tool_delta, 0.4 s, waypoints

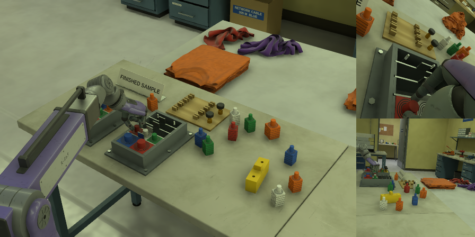R -177 1036 1424, -1 100 1, 91 1 42, 0, tips 16 35 121, 15 66 123, 7 33 70, -9 28 65, -17 31 56. Base. Camera 1115, -2 58 82, 100 3 0

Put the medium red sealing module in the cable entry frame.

R500500501500500500503t500498500i500502500m500500500r501500500l501500500 B500500500
